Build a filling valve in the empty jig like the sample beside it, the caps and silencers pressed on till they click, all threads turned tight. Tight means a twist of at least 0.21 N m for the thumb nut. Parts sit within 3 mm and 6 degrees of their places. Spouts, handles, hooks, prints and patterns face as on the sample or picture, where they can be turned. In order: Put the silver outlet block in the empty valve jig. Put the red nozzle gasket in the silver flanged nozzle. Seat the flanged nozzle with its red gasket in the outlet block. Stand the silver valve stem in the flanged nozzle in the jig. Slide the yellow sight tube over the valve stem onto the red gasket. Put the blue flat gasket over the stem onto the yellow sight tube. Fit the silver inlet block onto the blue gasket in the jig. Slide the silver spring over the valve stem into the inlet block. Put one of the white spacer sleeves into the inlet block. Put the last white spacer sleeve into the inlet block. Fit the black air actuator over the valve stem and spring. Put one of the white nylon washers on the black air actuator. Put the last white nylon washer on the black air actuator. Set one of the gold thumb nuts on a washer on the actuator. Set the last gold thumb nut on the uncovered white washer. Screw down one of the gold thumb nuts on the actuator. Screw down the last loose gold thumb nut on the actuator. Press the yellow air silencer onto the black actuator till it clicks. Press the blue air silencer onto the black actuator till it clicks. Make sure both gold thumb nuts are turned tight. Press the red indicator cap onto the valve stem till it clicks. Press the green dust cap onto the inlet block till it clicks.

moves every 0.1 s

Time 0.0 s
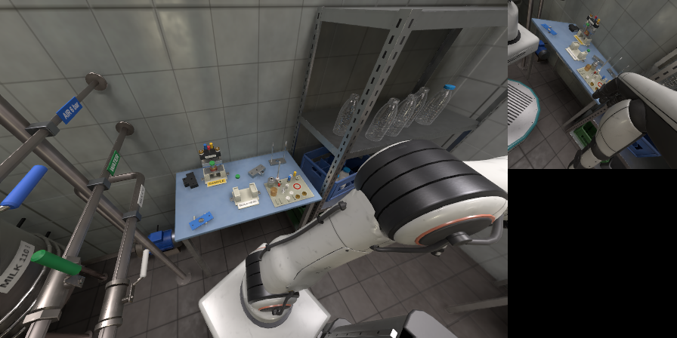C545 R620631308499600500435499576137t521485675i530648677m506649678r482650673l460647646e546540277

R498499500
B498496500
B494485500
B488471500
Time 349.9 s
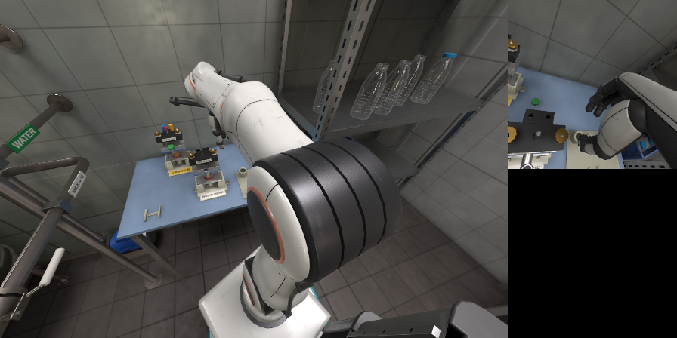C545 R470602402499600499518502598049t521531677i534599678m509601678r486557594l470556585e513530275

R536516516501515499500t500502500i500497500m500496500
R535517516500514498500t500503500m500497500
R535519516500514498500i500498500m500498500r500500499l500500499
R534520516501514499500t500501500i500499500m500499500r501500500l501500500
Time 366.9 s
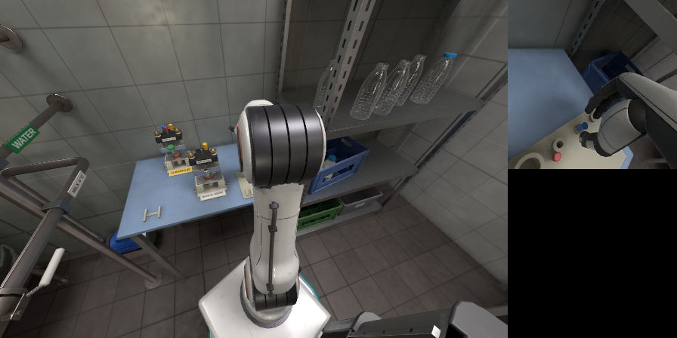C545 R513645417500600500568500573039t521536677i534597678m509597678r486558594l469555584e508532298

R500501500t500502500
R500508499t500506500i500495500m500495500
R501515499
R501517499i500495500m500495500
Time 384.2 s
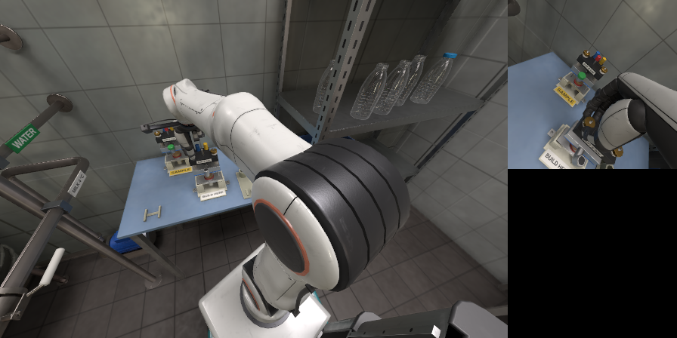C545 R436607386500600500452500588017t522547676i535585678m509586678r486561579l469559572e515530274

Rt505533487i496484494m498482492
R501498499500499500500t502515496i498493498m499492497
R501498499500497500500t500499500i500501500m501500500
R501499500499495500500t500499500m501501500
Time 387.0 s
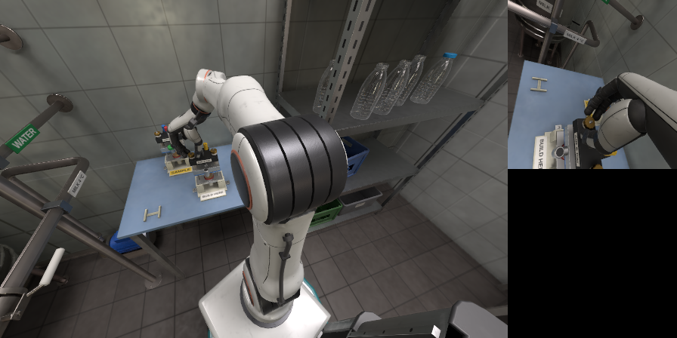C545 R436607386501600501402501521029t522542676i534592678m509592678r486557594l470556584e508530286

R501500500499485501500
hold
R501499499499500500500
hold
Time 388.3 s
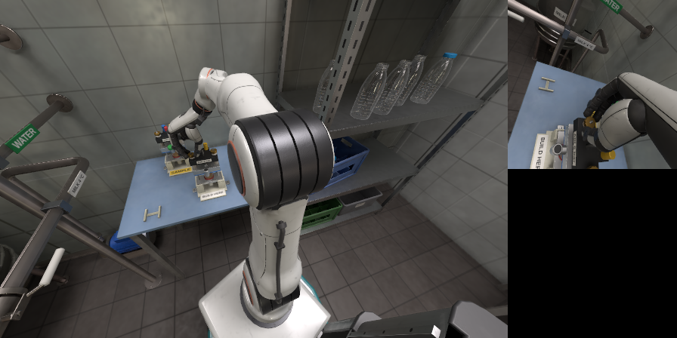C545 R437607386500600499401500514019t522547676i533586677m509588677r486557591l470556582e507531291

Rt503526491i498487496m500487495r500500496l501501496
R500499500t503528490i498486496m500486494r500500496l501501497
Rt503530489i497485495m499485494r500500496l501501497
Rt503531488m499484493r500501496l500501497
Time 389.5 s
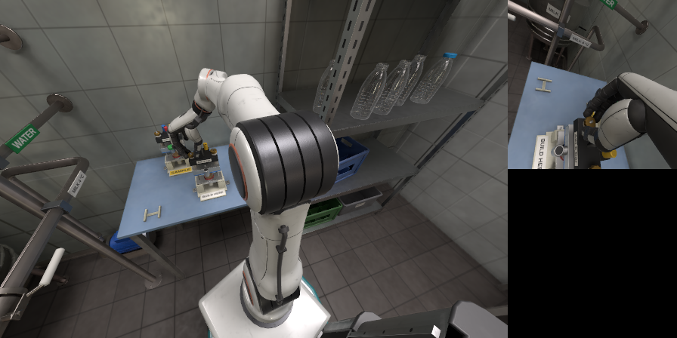C545 R436607386500600499402500522017t521548676i534585678m508587677r486560580l469559573e507530289

R500499499501513500500
R500499500500513500500
R500499500500512500500
R500499500501512500500
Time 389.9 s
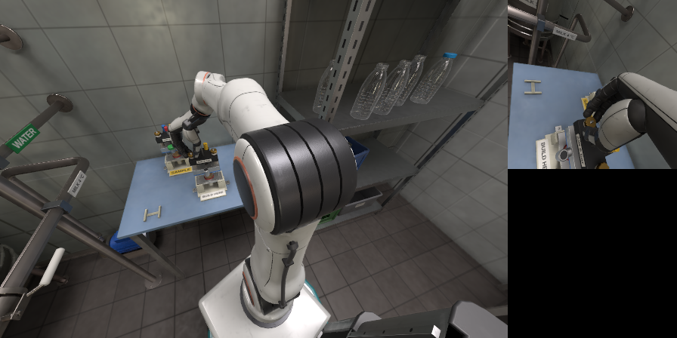C545 R436607385500600499408500540016t519548676i534584677m508587677r486561580l469559573e509530284

R500499500501512500500
R501499500500513499500t508533487i497485494l500501499
R501499501500513499500
R501499501501512500500
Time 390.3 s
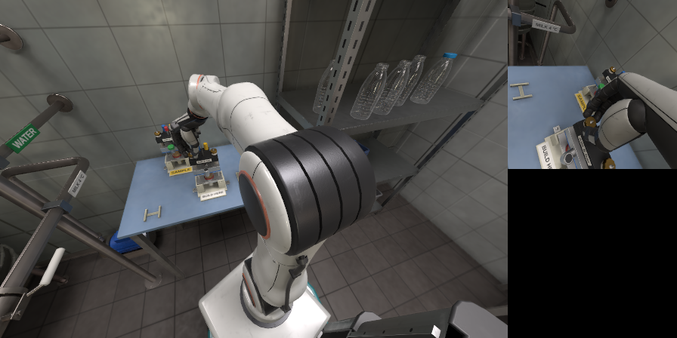C545 R436607386500600499418501557016t519548676i534584677m508587677r486561579l469560572e511530280

R501499500501512500500t507526491i497489496m500486495r500501499
R500499500501512500500t507530489i497487495m500485494
R500499500501513500500
R501499500500513500500t505526491i497488496m500486494
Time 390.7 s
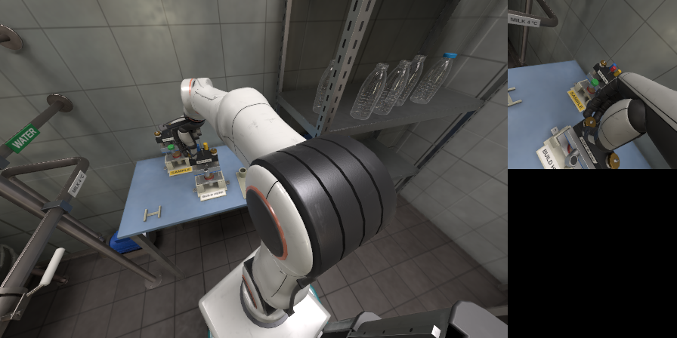C545 R436607385500600500430500571017t521548676i534584677m508587678r486562579l469560572e513530276

R501499501500512499500t506530488i497487495m500484493
R501499501500512499500t505524491i497489496m500487494
R501499500500513500500t506528489i497487495m500485493
R501499500501513500500t506532488i497485495m500483493
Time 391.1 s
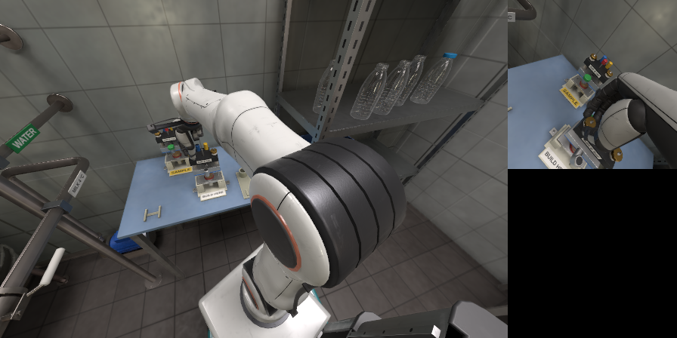C545 R436607385500600499445501583017t521548676i534584677m509587677r486562579l469560572e514530275

R501499500501512499500
R501499500500507499500t505525491i497489496m499487494
hold
R501499501500501500500t506528489i497487495m499485493
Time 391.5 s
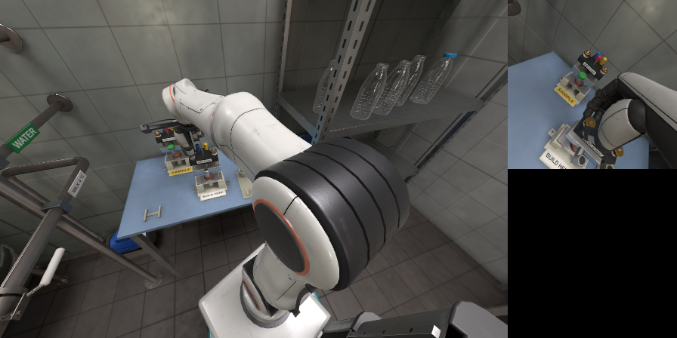C545 R436607385500600500452500588017t521548676i534584677m508587677r486562579l469560572e515530274

Rt507532488i497485495m500483493
Rt507536486i497484494m500482492
R501500500
hold
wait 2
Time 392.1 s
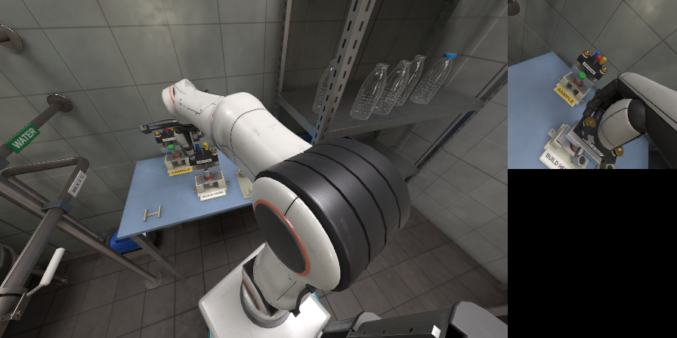C545 R436607385500600500452500588016t521548676i534584677m509587677r486562579l469560572e515530274

R501499500500497500500t506532487i496485494m499483492
R501499500500495500500t503515496i498493498m500492497
R502499501499494500500t499500500i501500500m501500500
R502499501499495500500t500499500i500501500m500501500
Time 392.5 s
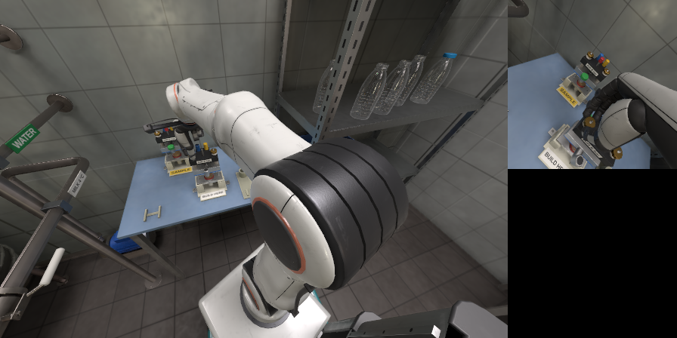C545 R436607386500600499446501584020t522546676i535585678m509588678r486562579l469560572e514530275

R501500500500497500500t499499500i500501500m500502500
Rt499499500i499502500m500502500
Rt499498500i500503500m500504500
Rt499497499i500503499
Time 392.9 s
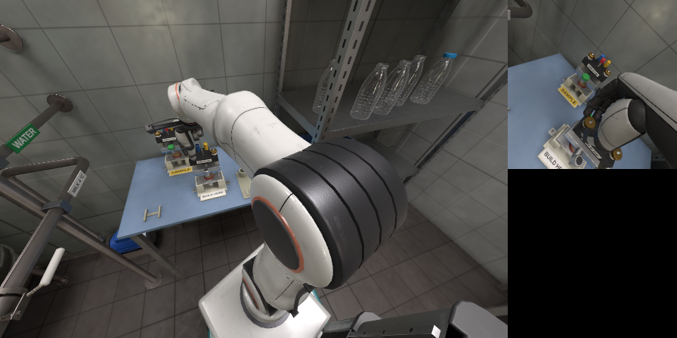C545 R436607386501600500445501583025t521544676i535589678m509592678r486562579l469560572e514530275

Rt500498499m500501499
Rt500498500i500502500m500499500r500499502l500499502
R501499499500498500500i499501501r500495505l501496504
R501499499500490500500i499501501r500499507l501498505
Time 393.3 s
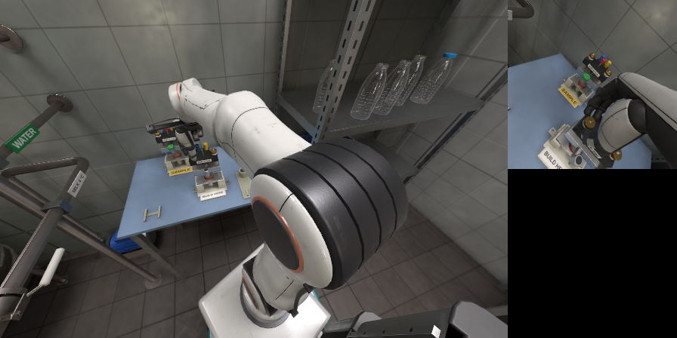C545 R436607385501600500442501581029t521542676i534591678m509592678r486558583l469557575e514530275

R501499500500481500500r500499505l501498508
R501500501499476501500r500499509
R500500501499474501500l500500504
R500500500500473501500r500498504l501500502
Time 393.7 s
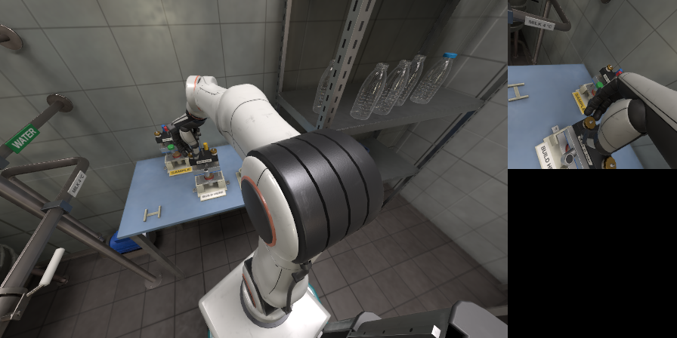C545 R436607386501600500416501555029t521541676i534591678m509592678r486557592l469556582e511530278

R501499500500472500500r500500502l501500502
R501500500499470500500
R501500501498470501500l500499502
R501500501499481501500i500501500
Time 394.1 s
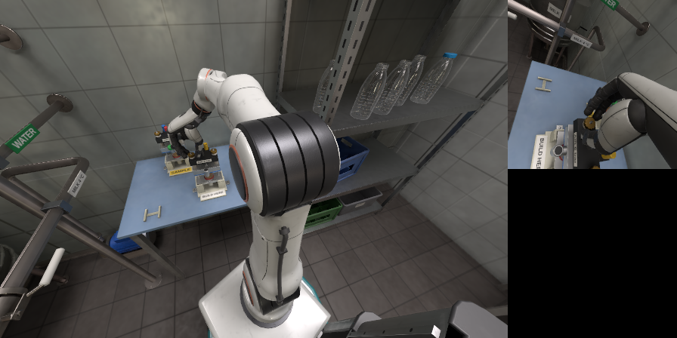C545 R436607386500600500401500515029t521541676i534591678m509592678r486557594l470555584e507530289

R501500500499493500500
R500499499499499500500
hold
R501500499t500502500i500497500m500498500
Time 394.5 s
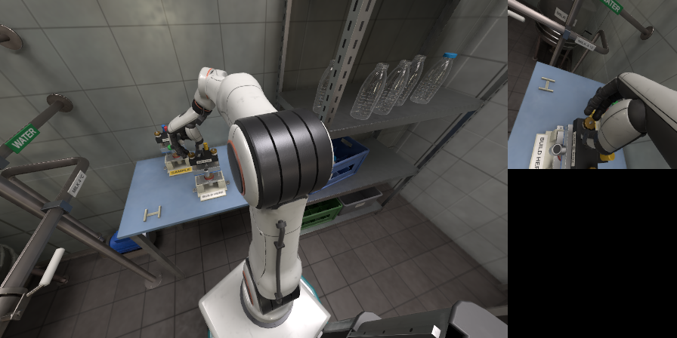C545 R436607386500600500401500513029t521542676i534592678m509592678r486557594l469555585e506531291

R501500499t500504500i500495500m500495500
Ri500495500
Rt500503500i500495500m500495500
Rt500498500i500495500m500501500
Rt501500500i500499500m500499500
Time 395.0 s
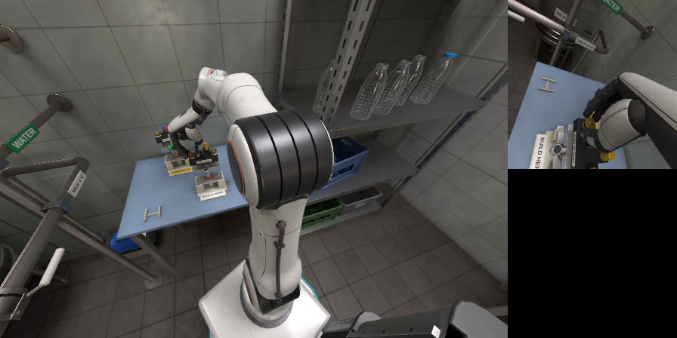C545 R436607386500600500401500513022t521544676i534585679m509588678r486557594l469555585e507531291

Rt502514496i498494497m500493497r500500498l501501498
Rt503526492i497488495m499487494r500500496l501501496
Rt502522493m499489495r500500496
Rt502525492i498487496m499487495r500500496l501501496
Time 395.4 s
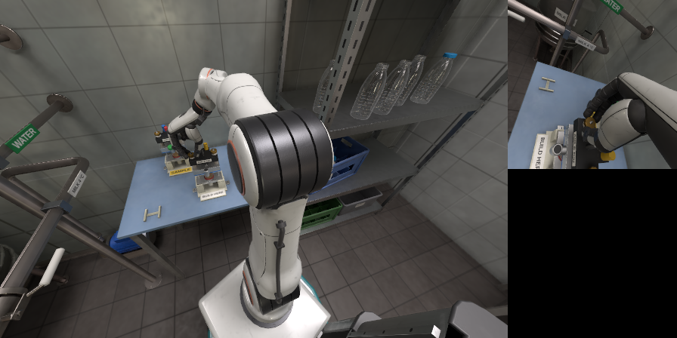C545 R436607386500600499401500513018t521547676i533585678m508586677r486557590l470556581e507531291

Rm500488495r500500496l501501497
Rr500500496l501501497
Rr499501496l500501497
R501499500500501500500
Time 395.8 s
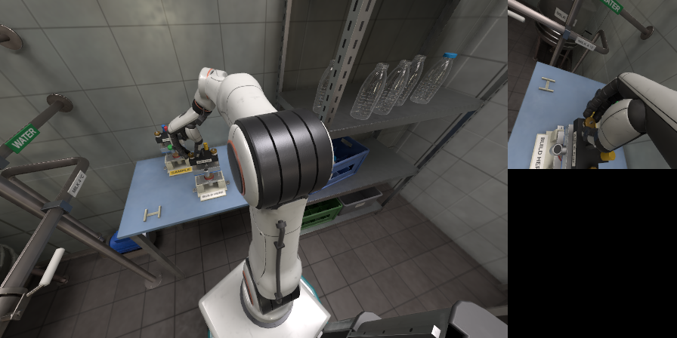C545 R436607386500600499401500513018t521547676i534585678m509586677r486557585l470558576e507531291

R501499500500505500500r500501496l500501497
R501499499500510500500
R501499499500512500500r500501497l500501497
R501499500500513500500
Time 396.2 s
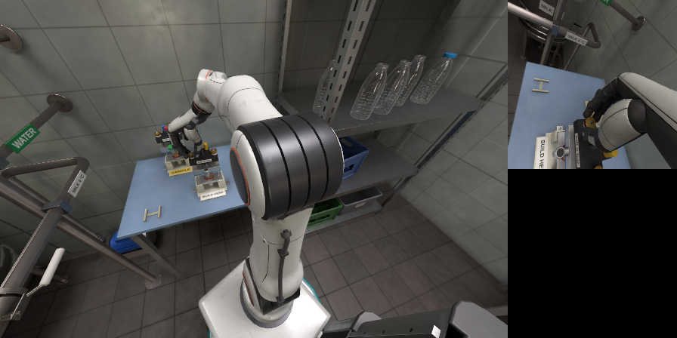C545 R436607386500600499404500527017t519547676i534584678m509587678r486558581l469559573e508530288

R501499500501513500500t505524492r499502498
R501499500501512500500t506526491m499485494r499502499
R501499500501512500500t506530489i497486495m499484493r499502499
R501499500501513500500t507534487i497484494m499482492
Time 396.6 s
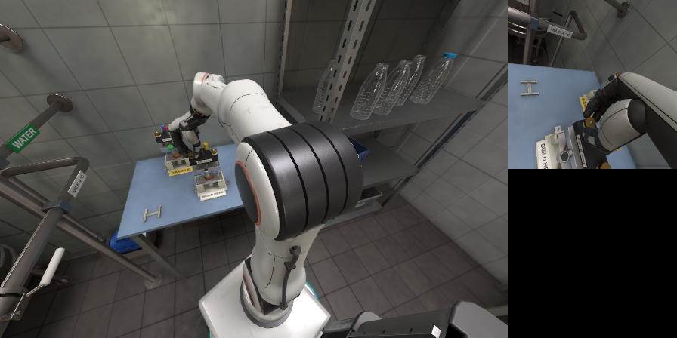C545 R436607386500600499411500545017t519547676i534584678m509587678r486560580l469559572e510530283

R501499500500513500500t507535486i497483493m499481491
R501499500500512500500
R501499500501512499500t508535486
R501499500501512499500
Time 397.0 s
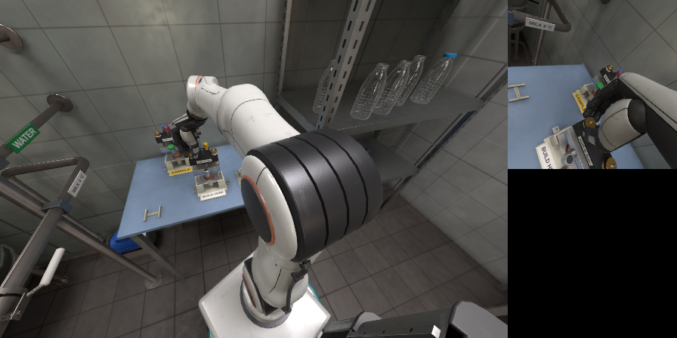C545 R436607386500600499421501561017t519547676i534583677m510587678r485560579l469559572e511530279

R501499500500512500500
R501499500500513500500
R501499500501513500500
R501499500501513500500
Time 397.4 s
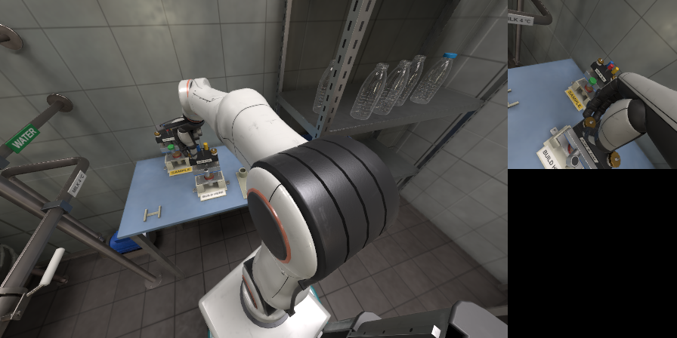C545 R436607386500600500434500575017t519548676i534583677m510587678r485560579l469559572e513530276

R501499500500512500500
R501499500500512499500t509535486i496484494
R501499500500509499500
R501499500500506500500
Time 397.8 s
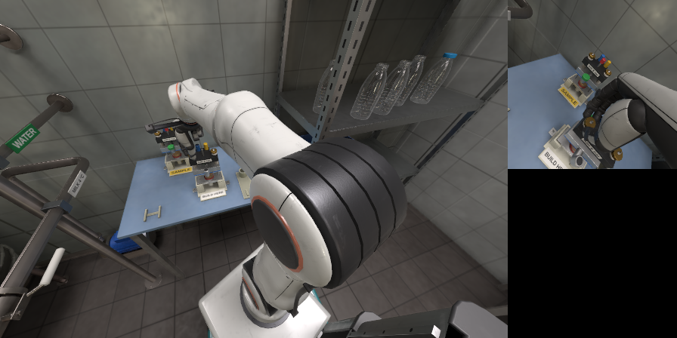C545 R436607386500600499445501584017t520547676i534584677m510587678r485560579l469559572e514530275

R501499500500505500500
R501499500500504500500
R501499500500504500500
R501499500500504500500
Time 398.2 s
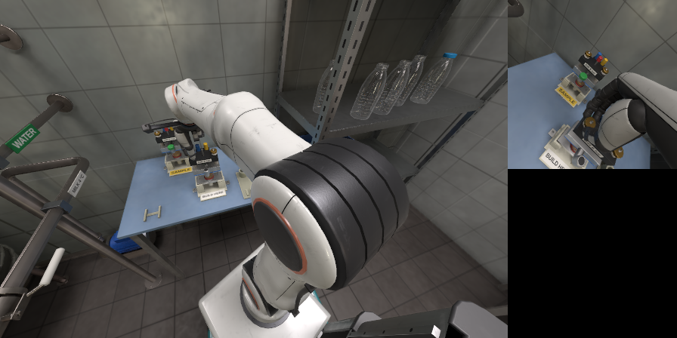C545 R436607386500600499451500587017t520547676i534584677m510587678r485560579l469559572e515530275

R501499500500503500500t510536486m498480491
hold
hold
R502499499500497499500t507527490i497487496m499486494
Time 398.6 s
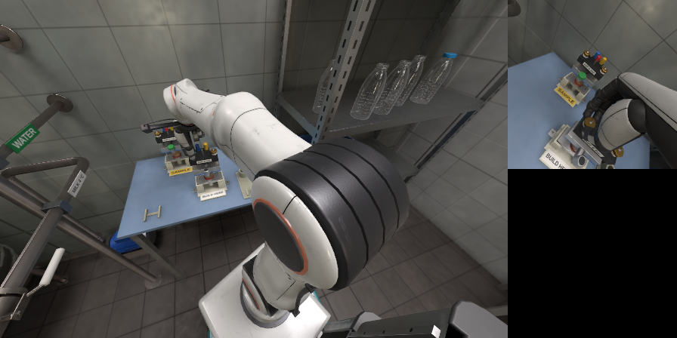C545 R436607386500600499451500587017t521547676i534584678m509587678r485560579l469559572e515530274

R502499499500493499500t502510497i499496498m500495498
R502499500500492500500t499499500i500500499m500501500
R501499500500492500500t499498500i500500499m500501500
Rt499498500i500501500m500502500
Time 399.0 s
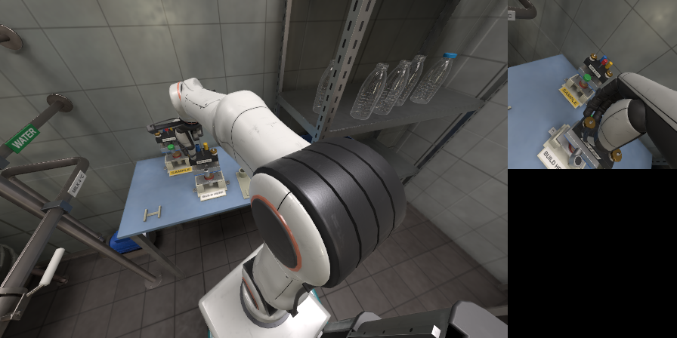C545 R436607386501600500441501581022t521545676i534587678m509588678r485560579l469559572e514530275

Rt499498500i500501500m500502500
Rt499497500i500503500m500504500
Rm500502500
Rt500498500r500500501l500500501
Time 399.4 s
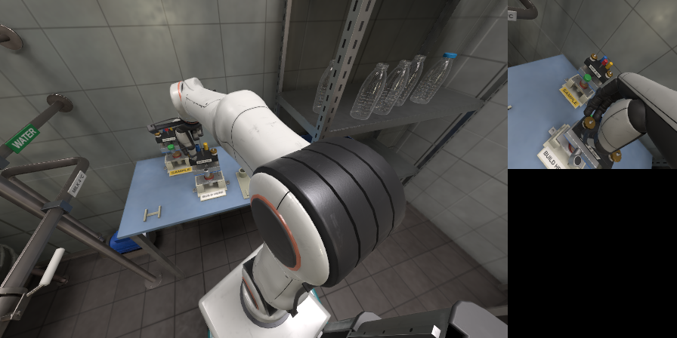C545 R436607386501600500441501581028t520542676i534590678m509592678r485560579l469559572e514530275

Ri500501500r501496504l500499502
R501499499500498500500i500501500r501497509l500497507
R501500499499489500500t501500501r501499506l500498504
R501500500499480500500r500500504l501498507
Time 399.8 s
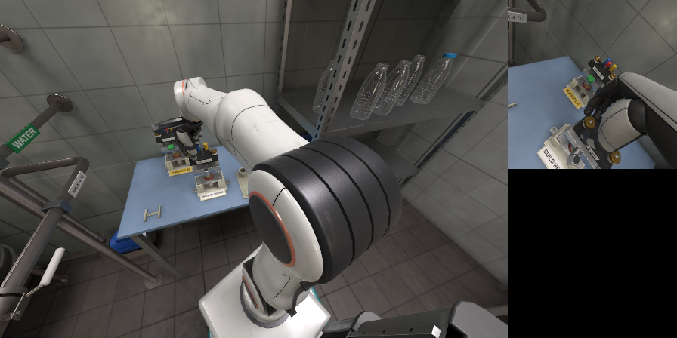C545 R436607385501600499433501574029t521541677i534591678m509592678r487557587l468557578e514530275

R501500501500476501500t501500500r499498504l501499506
R501500500500474501500r499498504l501499505
R501499500500472501500r500500503
R500500501499470501500r500501502l501500501
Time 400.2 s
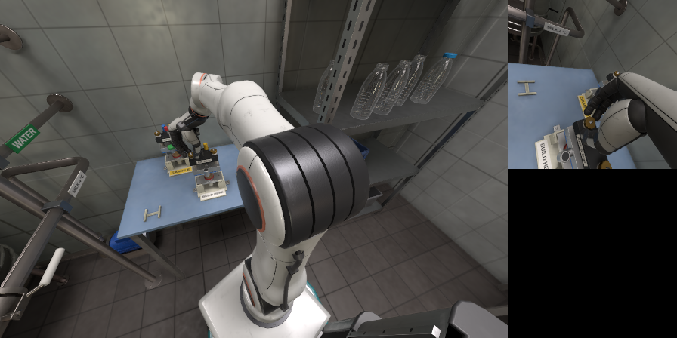C545 R436607386501600500409500541029t521542676i534591678m509592678r486556592l469555584e510530281

R500500501499468500500r500501502
R501500501499474500500
hold
hold
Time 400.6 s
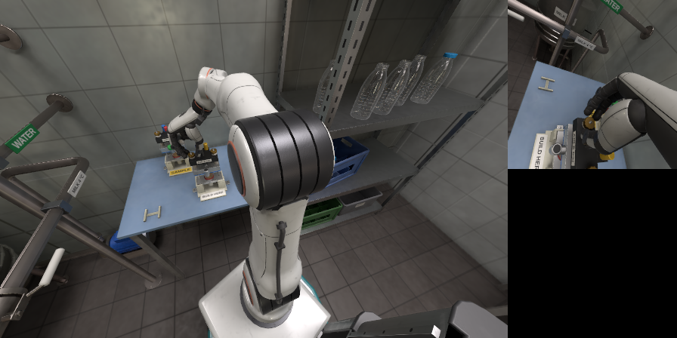C545 R436607386500600500401500513029t521542676i534591678m509592678r486557593l470555584e507531290

hold
Rm500499500
Rt500504500i499496500m500495500
Rm500495500
Rt500504500i500496500m500495500
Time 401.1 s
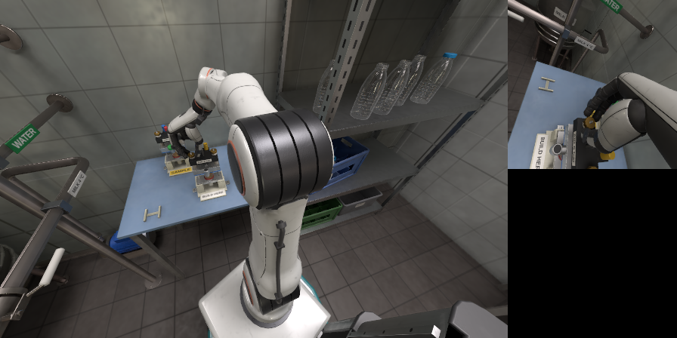C545 R436607386500600499401500514023t521544676i533588678m509589678r486557593l470555584e507531291

Rt500499500i500499500m500500499
Rt501514496i499494498m500492496r500501499l500500498
Rt503528491i498488496m499486494r500500496l500500496
Rt504537485i497483494m499481492r500500496l501501496
Rt503532488i497485495m499483493r500500496l501501496
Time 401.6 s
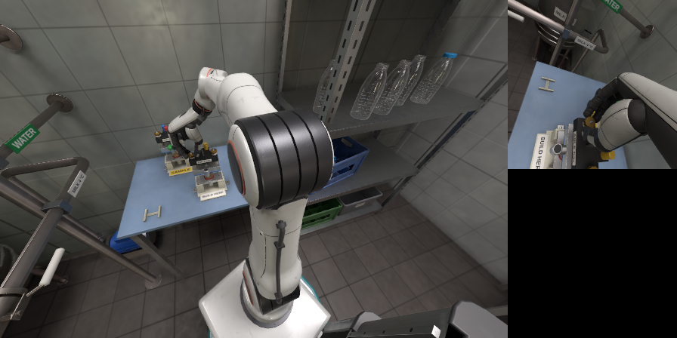C545 R437607386500600499401501514018t522548676i533586677m508587677r486557589l470556580e506531291

Rt502525491i498488496m500486494r500500496l501501496
Rt502524492m500486495r500501496
Ri498489496r500501496l500501497
Rr500501496l500501497
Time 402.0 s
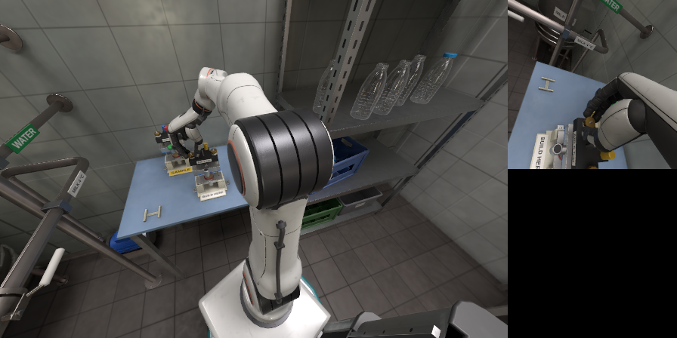C545 R436607386500600499401500514018t522547676i534586677m509587678r486558584l470558576e507531291

hold
R500499499500503500500t502525491r499501497l500501497
R500500499500507500500
R500500499500511500500
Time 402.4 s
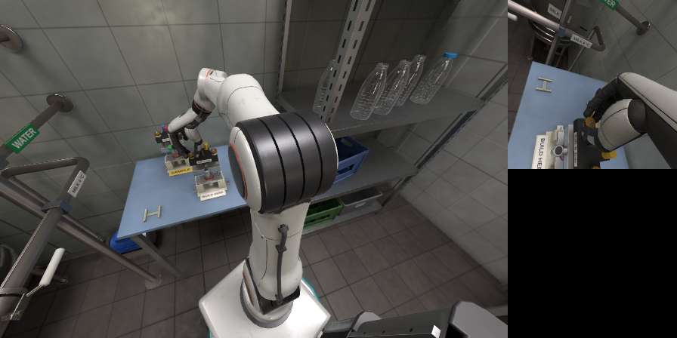C545 R436607386500600499402501521018t521547676i533585677m509587678r486558581l469559573e507531289

R500499499500512500500t503529489i498488496m499484493r500502499l500501499
R500499499501512500500t503527490m499485493r500502499
R500499500501512500500t504525491i498490497m499486494r500502499
R500499500500513500500r499502499
